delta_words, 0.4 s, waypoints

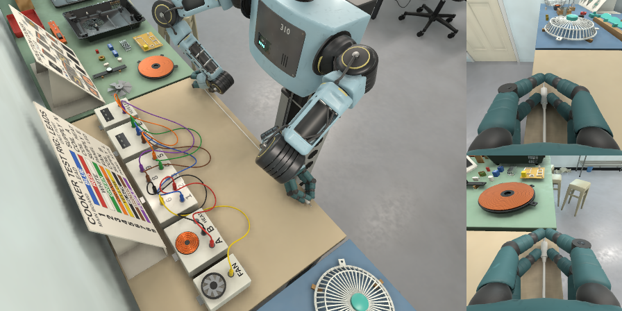R -122 885 1087, -51 48 71, 81 -1 59, 0, tips 18 -5 131, 19 7 131, -19 11 132, -19 -12 131. L 276 884 505, 50 42 -76, -83 0 -55, 0, tips 19 7 130, 19 -6 131, -19 -12 131, -19 12 132. Base. Camera 912, 3 80 60, 100 -4 0

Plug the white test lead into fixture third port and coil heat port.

R up 24 near 1 tipaway 0t500504498i500493497m500491497r500509497 L left 3 up 26 away 3 tipaway 0t500498499i500504498m500508497r500492497 B500500500
